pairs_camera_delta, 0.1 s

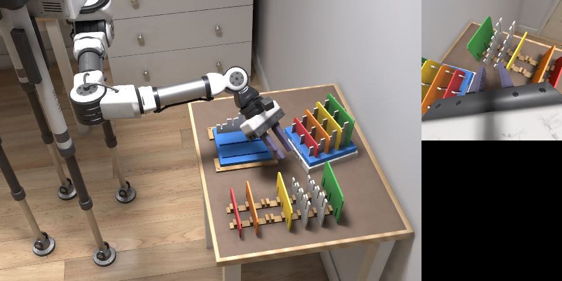R 189 27 1293, 58 81 10, -67 55 -50, 28. Base. Camera 1881, -3 -70 -72

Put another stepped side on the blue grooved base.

position x=+20 y=+26 z=-25 rotation rx=-0.2 ry=+7.3 rz=+7.2 | base forward=+0 left=+0 turn_left=+0.0
